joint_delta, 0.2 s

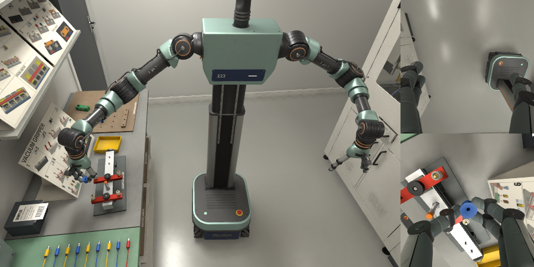R joints 16 55 62 -132 88 -99, 430 -659 148, -2 -7 -100, -24 -97 7, 12, tips 0 -16 145, 12 14 147, -12 12 146. L joints -14 64 100 -118 81 -81, 380 503 137, 0 0 -100, 0 -100 0, 126, tips 0 75 145, 12 -74 147, -12 -74 147. Torso joints 880. Base. Camera 1157 -192 1046, -75 2 -66, 2 100 1

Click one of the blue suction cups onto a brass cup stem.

R493505504508496502488t500509497i500491497m500495498 L492508506505494506500 B512504533
